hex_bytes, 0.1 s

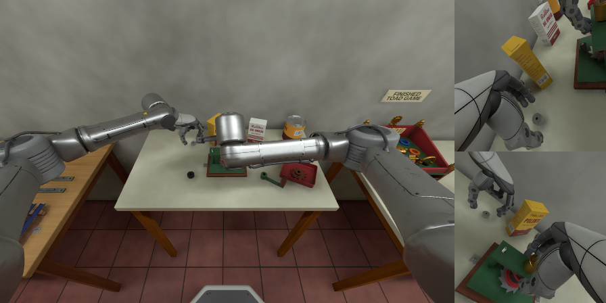R -1 487 474, 3 100 5, 1 -5 100, 38, tips 14 23 134, 26 77 136, 6 77 136, -11 47 60. L -157 539 595, 0 100 0, -76 0 -65, 55, tips 13 -15 134, 26 -86 136, 7 -87 135, -11 -43 71. Base. Head 0 46. Camera 1342, 0 72 69, 100 0 0

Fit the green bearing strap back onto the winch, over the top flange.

7FE8017EC80080080080C7FF7E780080081680080781B7FA8077EC82D800800800800800800781800800800800800800800800800800800800800800800800800
